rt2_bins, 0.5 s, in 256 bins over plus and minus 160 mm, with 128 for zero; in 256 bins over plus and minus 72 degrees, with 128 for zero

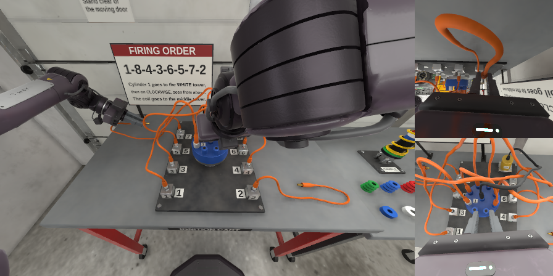R 412 -25 185, 55 9 -83, 16 -99 0, 24. L 620 288 81, 8 -80 -59, 100 4 8, 13. Base. Head 0 43. Camera 138 2 440, 73 0 -69, 0 -100 0

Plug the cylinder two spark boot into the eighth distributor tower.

0 103 63 176 165 141 123 200 84 98 189 169 81 91 255 128 128 128 128 128
